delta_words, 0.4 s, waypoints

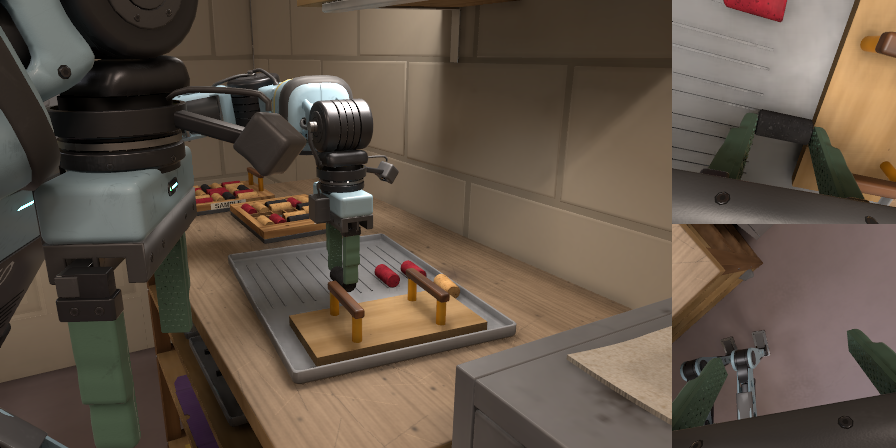R -115 177 298, 0 100 0, 3 0 -100, 110. L 5 307 767, 0 100 -1, 37 -1 -93, 48. Base. Camera 369, -1 30 95, 100 2 0

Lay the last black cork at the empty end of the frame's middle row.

R away 1 L left 45 up 24 away 110 ccw 26 close 4 B500500500
